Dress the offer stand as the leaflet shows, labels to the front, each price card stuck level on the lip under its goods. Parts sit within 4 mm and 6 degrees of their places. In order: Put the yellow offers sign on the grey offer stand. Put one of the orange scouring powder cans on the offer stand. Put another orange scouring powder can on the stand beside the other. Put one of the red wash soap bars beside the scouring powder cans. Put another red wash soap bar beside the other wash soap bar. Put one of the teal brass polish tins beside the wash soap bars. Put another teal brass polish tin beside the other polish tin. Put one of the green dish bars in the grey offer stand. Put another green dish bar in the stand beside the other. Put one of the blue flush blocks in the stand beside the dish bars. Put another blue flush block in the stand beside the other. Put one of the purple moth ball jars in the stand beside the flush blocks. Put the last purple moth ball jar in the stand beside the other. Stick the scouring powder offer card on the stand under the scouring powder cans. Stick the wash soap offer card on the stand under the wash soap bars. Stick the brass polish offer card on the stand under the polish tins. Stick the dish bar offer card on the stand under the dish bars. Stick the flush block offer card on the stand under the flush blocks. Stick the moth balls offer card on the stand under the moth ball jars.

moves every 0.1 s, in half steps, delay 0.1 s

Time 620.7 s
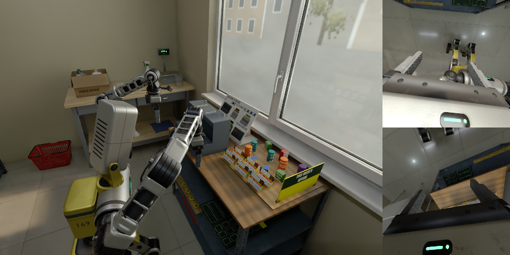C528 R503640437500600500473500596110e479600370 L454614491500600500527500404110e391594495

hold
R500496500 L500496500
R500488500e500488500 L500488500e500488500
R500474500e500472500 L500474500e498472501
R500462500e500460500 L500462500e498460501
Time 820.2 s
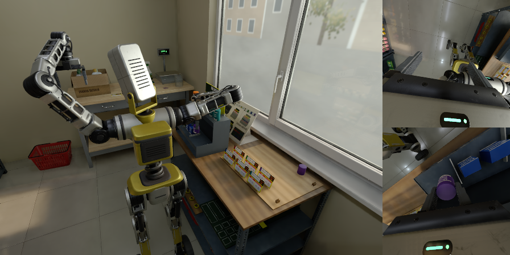C528 R508672570500600500489500599043e560594523 L350575504500600500591500542110e356555440

hold
hold
hold
R500504500
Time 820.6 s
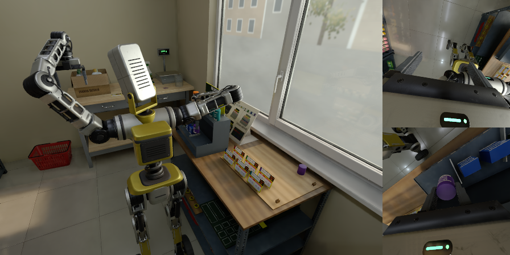C528 R508672570500600500489500599043e559594524 L350575503500600500591500542110e356555440

R499520498
R498538496
R498552496499500498500
R496556497
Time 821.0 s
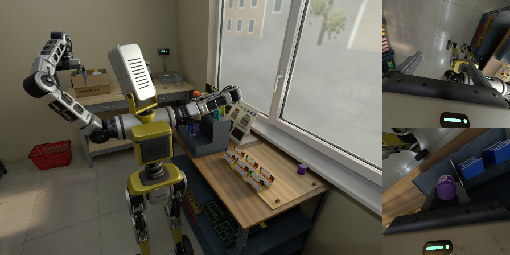C528 R508677569500600500489500599043e559595525 L350575503500600500591500542110e356555440

R499542498
R500524500502500499500
R500510500
hold
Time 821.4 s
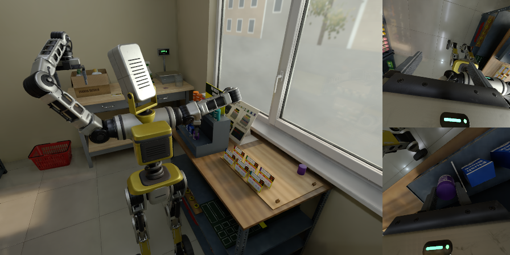C528 R508685569501600500489500599043e559598530 L350575503500600500591500542110e356555440

hold
R500504500500500500515
hold
R500502500
hold
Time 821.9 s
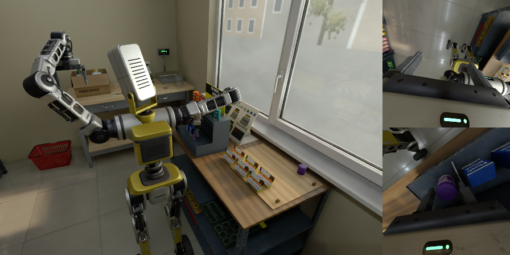C528 R508686569501600500489500599058e559599530 L350575503500600500591500542110e356555440

R500496500
R500488500
R500476500
R500458500
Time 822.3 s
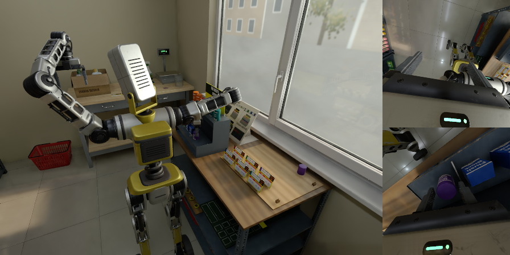C528 R508684569501600500490500599058e559598530 L350575503500600500591500542110e356555440

R500448500
R500454500
R500470500
R500486500
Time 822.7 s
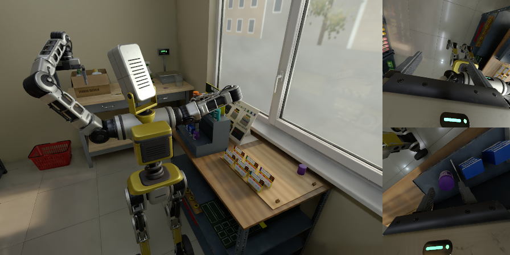C528 R508674569501600501489499599058e559594525 L350575503500600500591500542110e356555440

hold
hold
R500500500 B499500500
B494500500
B485500500
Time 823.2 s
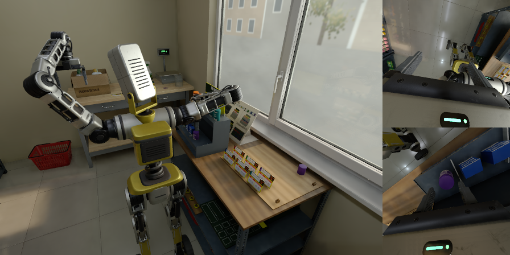C528 R508673569501600500489500599058e559594525 L350575503500600500591500542110e356555440

B475500500
B465500500
B456500500
B448500500
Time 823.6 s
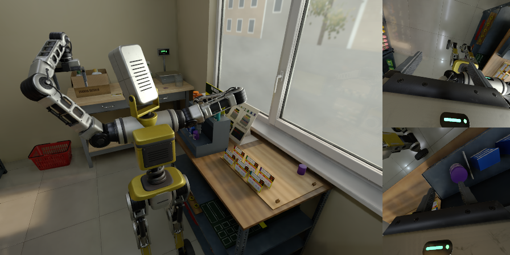C528 R513673558501600500489500599058e563594516 L355575492500600500591500542110e360555431

B442500500
B438500501
B434500501
B433500500
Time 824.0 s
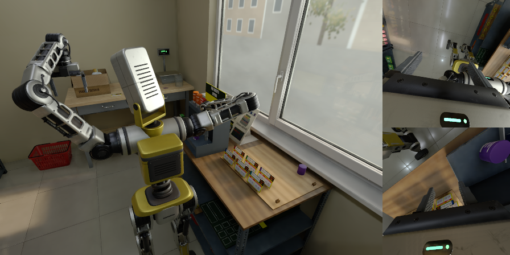C528 R523673534501600500489500599058e574594493 L366575468500600500591500542110e370555409

B433500500
B435500500
B438500500
B443500500
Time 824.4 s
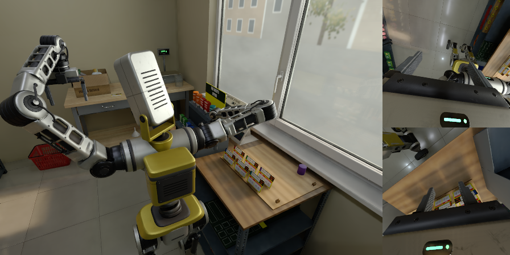C528 R536673508501600500489500599058e586594467 L378575442500600500591500542110e383555382

B449500500
B456500500
B465500500
B475500500
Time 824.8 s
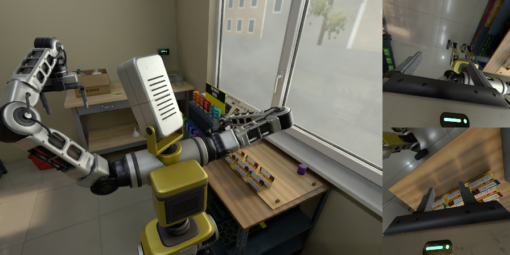C528 R545673488501600501489499599058e595594446 L387575422500600500591500542110e392555361

B486500500
hold
hold
hold
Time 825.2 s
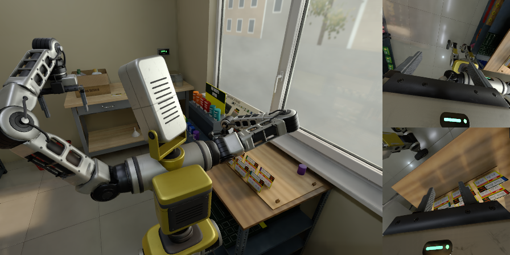C528 R547673484501600501489500599058e598594439 L389575418500600500591500542110e395555355

hold
hold
hold
R500500500
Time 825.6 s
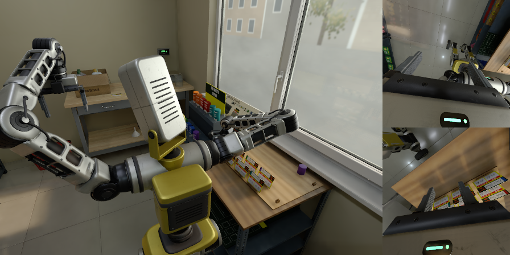C528 R547673484501600500489500599058e598594440 L389575418500600500591500542110e395555355

hold
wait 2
R517504503501512502512
R538508506503528505500
R566512507506550508500
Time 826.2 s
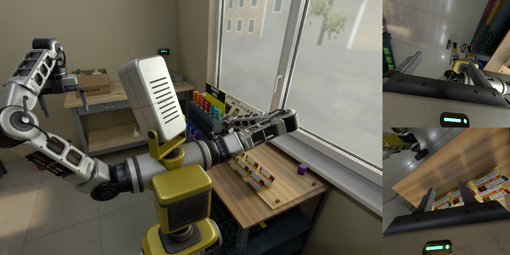C528 R548673484500600500493500600062e598593439 L389575418500600500591500542110e395555355

R588516512507566510500
R603520514508574512500
R608522516508578512500
R608520516508580512500
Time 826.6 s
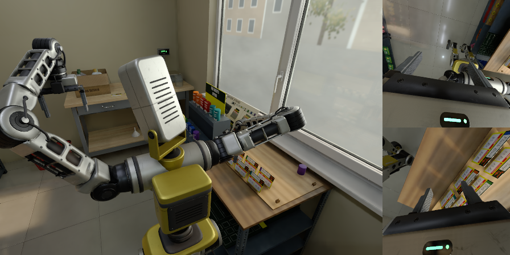C528 R566677486494600507538496593070e597586427 L389575418500600500591500542110e395555355

R608520516510578511500
R610520515509578509500
R613520516511578508500e506514490
R613520516512578505500e507516496
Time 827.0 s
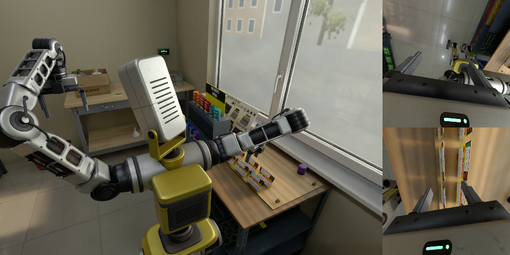C528 R590681490493598517584497555070e597585422 L389575418500600500591500542110e395555355

R614520515513578503500
R616520514513580498500
R615522512512580496500
R615522512513578494500
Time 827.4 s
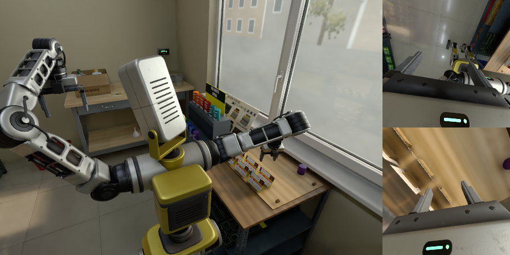C528 R615686493504596528600497497070e598588423 L389575418500600500591500542110e395555355

R618520513513578491500
R617520511513578491500
R616520510512578492500
R614520509512578492500
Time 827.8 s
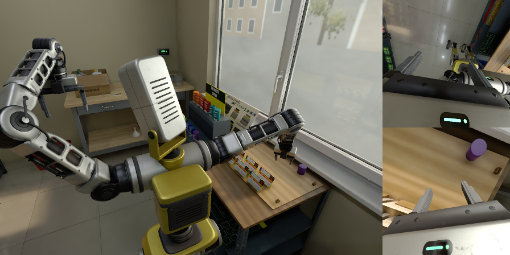C528 R641690496525593528581496441070e598591435 L389575418500600500591500542110e395555355

R604520507512572492500
R579516506508556494500
R550510502504536496500
R525506501503518496500
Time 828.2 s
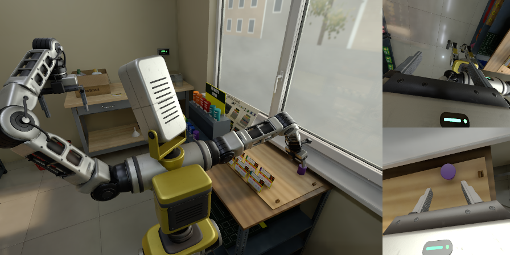C528 R663694497542589518541499409070e598602447 L389575418500600500591500542110e395555355

hold
hold
hold
R506514504
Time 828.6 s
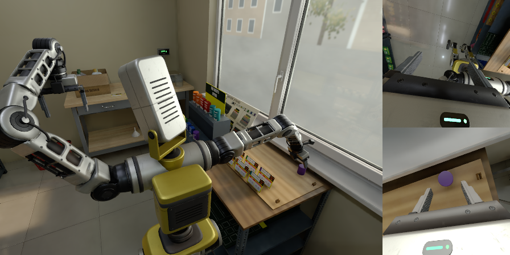C528 R666695497544588516533500406070e598604449 L389575418500600500591500542110e395555355

R513528505
R519542506
R522546509
R520542508
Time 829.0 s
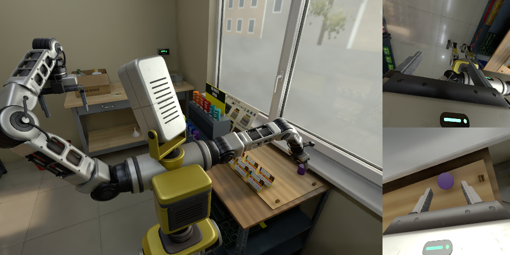C528 R669700498544588516533500406070e599611451 L389575418500600500591500542110e395555355

R516530505
R508516503
R503506501
hold
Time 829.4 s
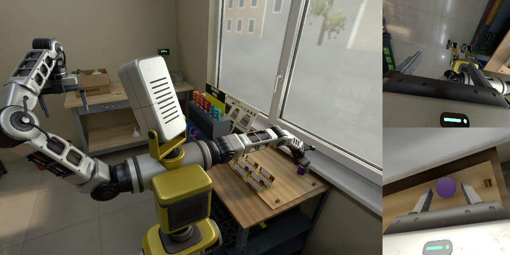C528 R672707499544588516534500406070e597621454 L389575418500600500591500542110e395555355

hold
R500500500500500500462
hold
hold
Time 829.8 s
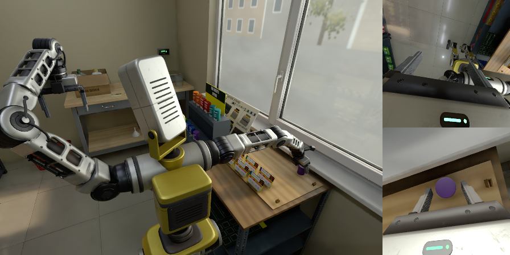C528 R672707499544588516534500406065e597622454 L389575418500600500591500542110e395555355

hold
R500496500
R498480501
R491464500
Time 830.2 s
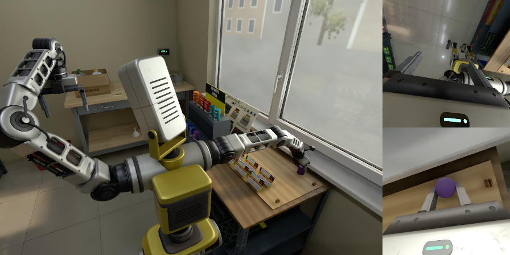C528 R672707499544588516534500406042e597622454 L389575418500600500591500542110e395555355

R461466497
R431474496e506420471
R403482497
R378490498
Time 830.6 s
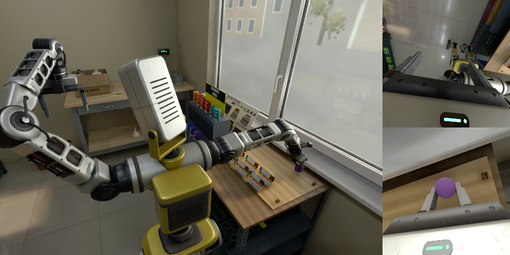C528 R664700499545588516534500406042e599608450 L389575418500600500591500542110e395555355

R367498497e479430506
R369500498499502503500
R394500499
R428500498
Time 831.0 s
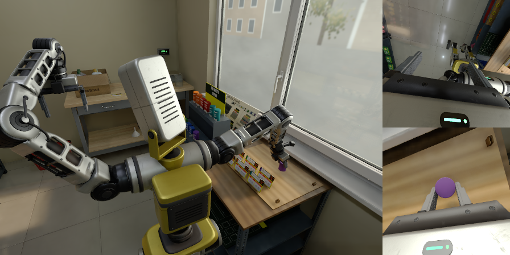C528 R637699498544588516533500406042e595593450 L389575418500600500591500542110e395555355

R461502497
R486502498
hold
hold
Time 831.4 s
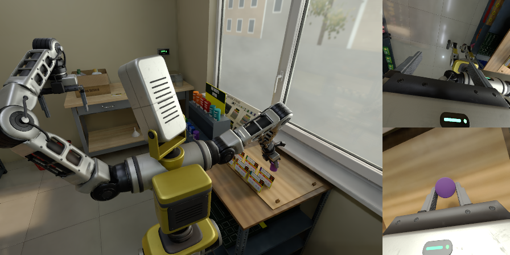C528 R627699498544588515533500406042e594591449 L389575418500600500591500542110e395555355

hold
R500502500
R500512500
R500526500
R501534497
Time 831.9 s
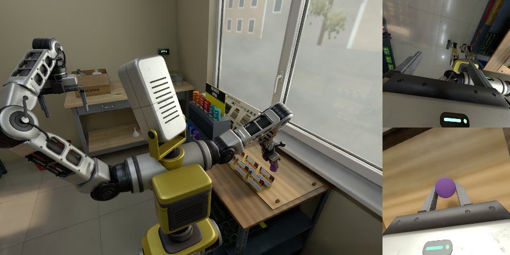C528 R627700498544589515533500406042e594592450 L389575418500600500591500542110e395555355

R501534497
R500524500
R500514500
R500506500
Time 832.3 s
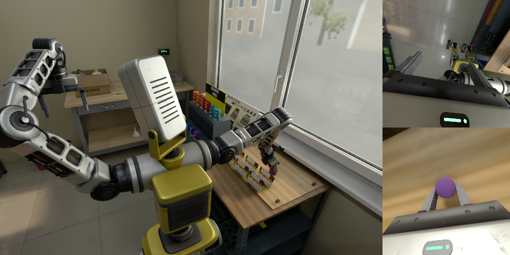C528 R627707498544589515533500406042e596597451 L389575418500600500591500542110e395555355

hold
hold
R500504500500500500515
hold
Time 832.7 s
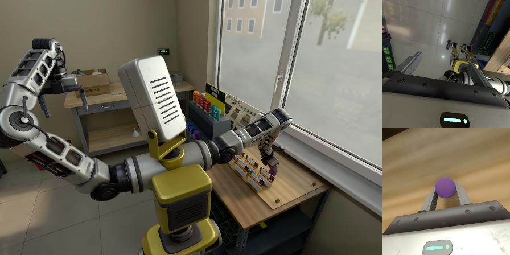C528 R627707498544588515533500406042e596598451 L389575418500600500591500542110e395555355

hold
hold
R499496498
R496484497
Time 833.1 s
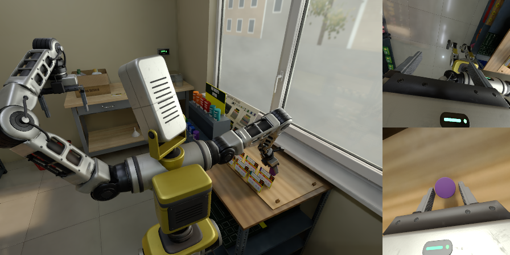C528 R627708498544588515533500406057e596598451 L389575418500600500591500542110e395555355

R492470497
R487450497
R484438495
R486444494
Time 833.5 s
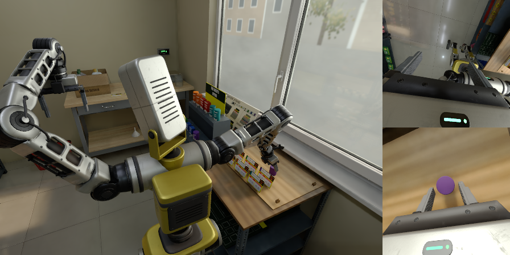C528 R625701497544588516533500406057e594592450 L389575418500600500591500542110e395555355

R489462496
R496482500
R498494501
hold
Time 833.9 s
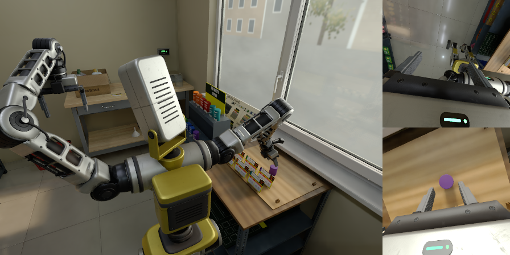C528 R623692496544588515533500406057e592585447 L389575418500600500591500542110e395555355

hold
R504504500493492512512
R510504502487486524500
R513502505487484529500
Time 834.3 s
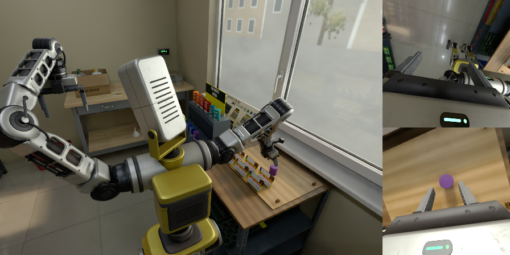C528 R623692496541590514535499406066e592585447 L389575418500600500591500542110e395555355

R512502505486482531500
R509502505484480535500
R506504504483478533500
R506504504486480529500
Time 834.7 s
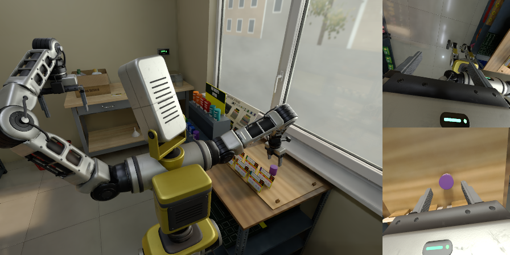C528 R626693497517598508547499412069e597591442 L389575418500600500591500542110e395555355

R505500502487484524500
hold
hold
hold
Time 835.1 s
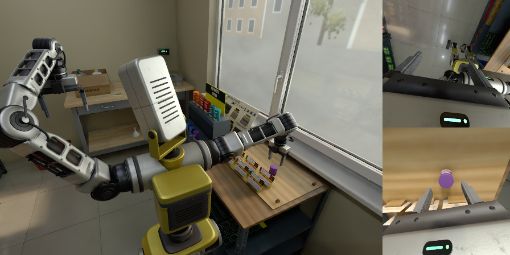C528 R627693498500600500556500417069e599599444 L389575418500600500591500542110e395555355

hold
R500516500
R501532502
R501546502
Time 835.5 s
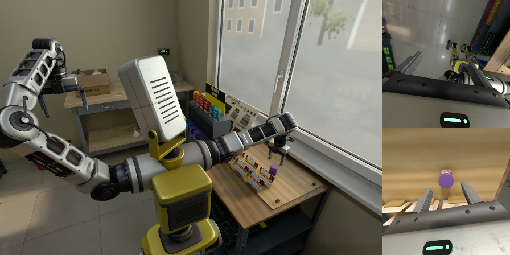C528 R627694498500600500556500417069e599600444 L389575418500600500591500542110e395555355

R500552500
R500548500
R500536500
R500518500
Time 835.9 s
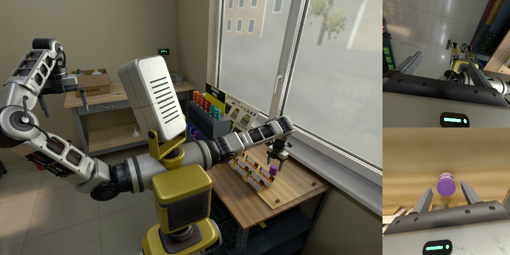C528 R627704498500600500556500417069e599606447 L389575418500600500591500542110e395555355

R500504500500500500500
R500500500
hold
R500500500500500500462
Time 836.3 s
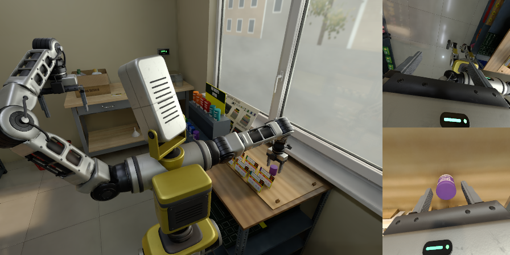C528 R627707498500600500556500417069e599607448 L389575418500600500591500542110e395555355

hold
hold
hold
R500496500
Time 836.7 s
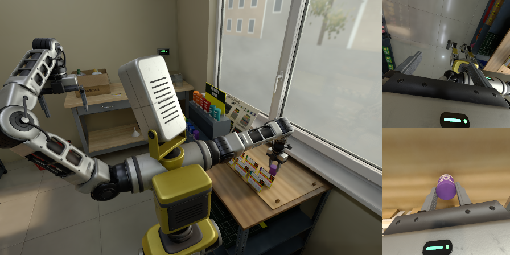C528 R627707498500600500556500417043e599607448 L389575418500600500591500542110e395555355

R500482500
R500462500500496500500
R500434500500478500500e503468474
R500414500500460500500e503462465
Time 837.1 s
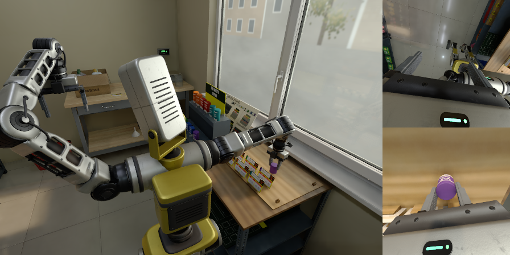C528 R627701498500600500559500419043e599605447 L389575418500600500591500542110e395555355

R500398500500440500500
R498392501498426501500
R491396500499422503500
R479408499501420502500
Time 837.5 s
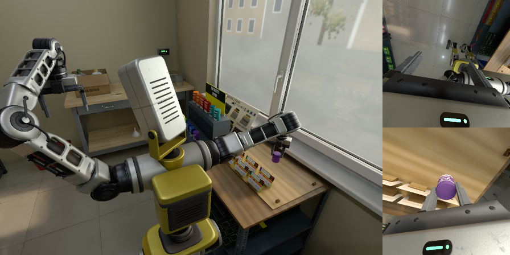C528 R627679498500600500590500455043e599596439 L389575418500600500591500542110e395555355

R462424499500418500500
R446442500500420500500
R426462499498420501500
R410478498498420501500
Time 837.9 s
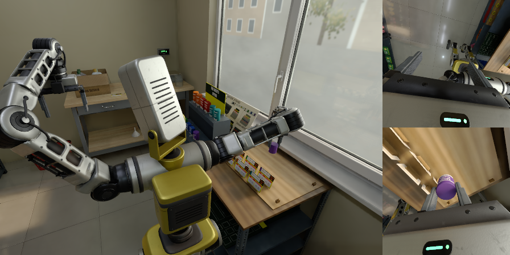C528 R617664498500600500599500515043e598589432 L389575418500600500591500542110e395555355

R396490498501420502500e502498481
R390498499501420502500
R386500499500420500500
R386500499498420501500
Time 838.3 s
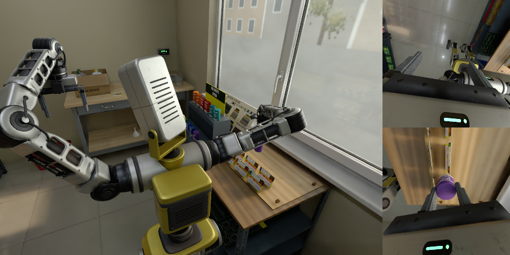C528 R594662497500600500572499569043e598587428 L389575418500600500591500542110e395555355

R386500499499420503500
R386500499499422503500
R386500499501422502500
R387500498500420500500
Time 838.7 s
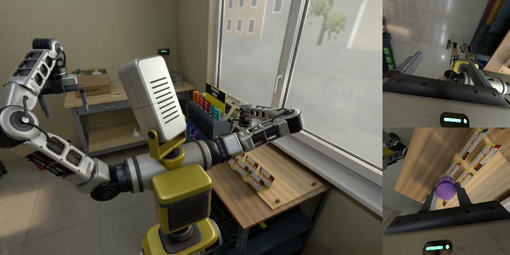C528 R569662497500600500520500598043e599590432 L389575418500600500591500542110e395555355

R389500497500422500500
R396500498498428501500
R421500499498444501500
R448500499501464502500
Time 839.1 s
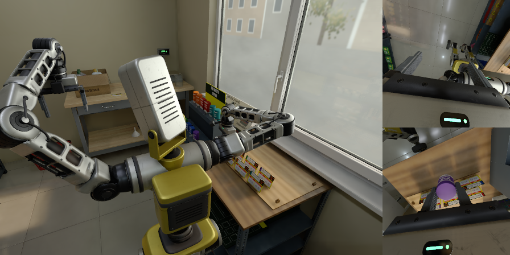C528 R546661496500600500464500593043e599601445 L389575418500600500591500542110e395555355

R475500499501482502500
hold
hold
hold
B503500500
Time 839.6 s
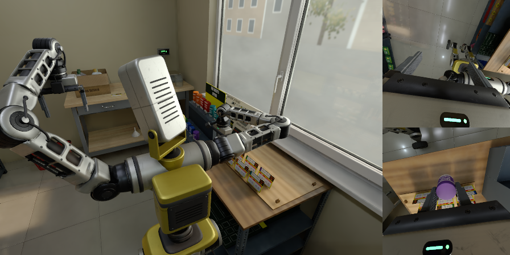C528 R542662496500600500453500588043e598607451 L389575418500600500591500542110e395555355

B512500500
B525500500
B538500500
B549500501
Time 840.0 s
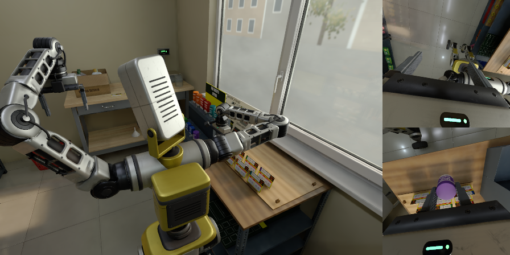C528 R540661500499600500454499589043e596607455 L387575422500600501591500542110e393555359

B556500501
B560500500
B562500500
B561500501
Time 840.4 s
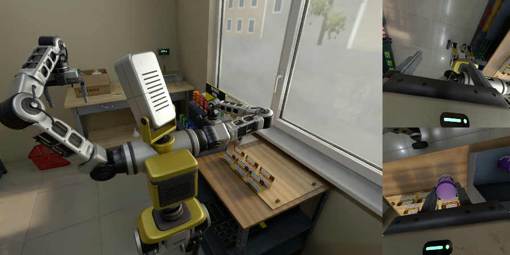C528 R530662522500600500453500588043e586607477 L377575443500600500591500542110e383555381

B557500501
B550500500
B540500500
B528500500
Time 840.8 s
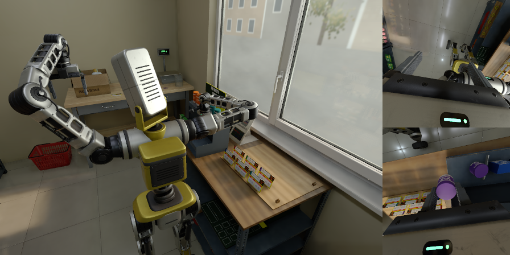C528 R519662545500600500453500588043e575607500 L366575467500600500591500542110e373555403

B516500500
hold
hold
hold
